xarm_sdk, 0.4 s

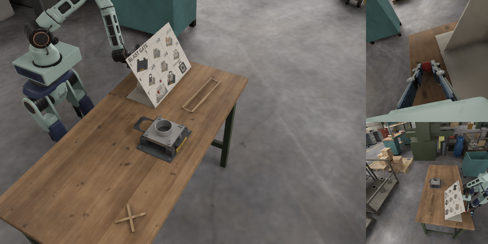R 350 405 26, 0 73 -69, 100 0 1, 27. Base. Camera 1296 -865 1140, -33 61 -72, 89 47 -1
arm.set_servo_cartesian([350.1, 405.1, 26.3, 179.6, -46.5, 90.3])
arm.set_gripper_position(166)
base.move(0.0, 0.0, 0.0)

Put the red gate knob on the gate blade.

arm.set_servo_cartesian([352.7, 401.0, 72.6, 179.2, -46.2, 90.0])
arm.set_gripper_position(3)
base.move(0.0, 0.1, 0.0)
